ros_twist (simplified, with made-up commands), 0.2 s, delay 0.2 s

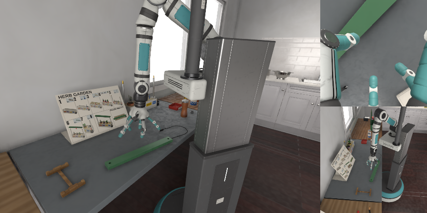R 160 358 107, 2 7 -100, 98 18 3, 85, tips 0 -51 147, 113 -36 129, 30 41 147, -30 40 147, -112 -36 129. Base. Camera -609 538 547, 87 -35 -35, -36 -93 4

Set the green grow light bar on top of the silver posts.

twist: {linear: {x: -0.059, y: -0.010, z: -0.026}, angular: {x: -0.08, y: 0.05, z: 0.16}}
gripper: {position: 0.085}
thumb: {thumb_x: 0.000, thumb_y: 0.000, thumb_z: 0.000}
index: {index_x: 0.000, index_y: 0.000, index_z: 0.000}
middle: {middle_x: 0.000, middle_y: 0.000, middle_z: 0.000}
ring: {ring_x: 0.000, ring_y: 0.000, ring_z: 0.000}
little: {little_x: 0.000, little_y: 0.000, little_z: 0.000}
cmd_vel: {linear: {x: 0.000, y: 0.000}, angular: {z: 0.00}}
